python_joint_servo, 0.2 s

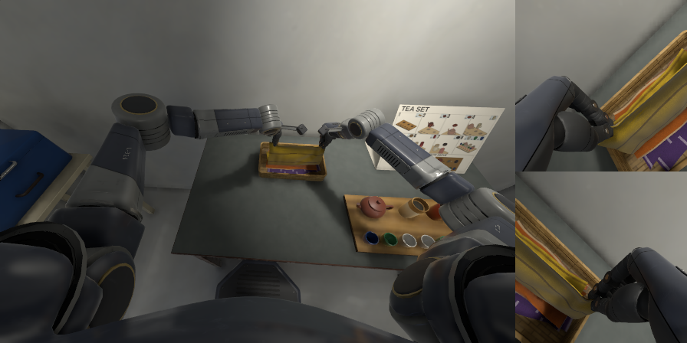R joints 51 69 -85 81 55 -56 23, 606 -244 173, 1 0 -100, 98 18 1, 0, tips 13 42 125, 23 50 126, 3 48 126, -10 43 56, -22 42 51. L joints 5 86 -105 66 58 -54 65, 610 -44 172, 0 0 -100, -98 20 0, 0, tips 17 -43 125, 22 -51 126, 8 -49 126, -10 -43 56, -22 -41 51. Torso joints 613. Base. Head 3 56. Camera 103 3 703, 56 3 -83, 5 -100 0
right.servo_j([0.889, 1.209, -1.484, 1.414, 0.965, -0.981, 0.394])
right.gripper.move(0.000)
right.move_thumb(0.013, 0.042, 0.125)
right.move_index(0.023, 0.050, 0.126)
right.move_middle(0.003, 0.048, 0.126)
right.move_ring(-0.010, 0.043, 0.056)
right.move_little(-0.022, 0.042, 0.051)
left.servo_j([0.089, 1.509, -1.838, 1.153, 1.016, -0.939, 1.136])
left.gripper.move(0.000)
left.move_thumb(0.017, -0.043, 0.125)
left.move_index(0.022, -0.051, 0.126)
left.move_middle(0.008, -0.049, 0.126)
left.move_ring(-0.010, -0.043, 0.056)
left.move_little(-0.022, -0.041, 0.051)
torso.move(0.613)
base.move(0.000, 0.000, 0.000)
head.move(0.050, 0.976)

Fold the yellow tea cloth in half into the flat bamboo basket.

right.servo_j([0.929, 1.183, -1.528, 1.456, 0.932, -0.958, 0.419])
right.move_thumb(0.018, 0.067, 0.115)
right.move_index(0.020, 0.038, 0.121)
right.move_middle(0.005, 0.037, 0.119)
right.move_ring(-0.011, 0.042, 0.056)
left.servo_j([0.100, 1.495, -1.869, 1.199, 0.977, -0.933, 1.199])
left.move_thumb(0.017, -0.066, 0.115)
left.move_index(0.020, -0.037, 0.121)
left.move_middle(0.005, -0.040, 0.119)
left.move_ring(-0.011, -0.043, 0.056)
left.move_little(-0.021, -0.041, 0.051)
torso.move(0.615)
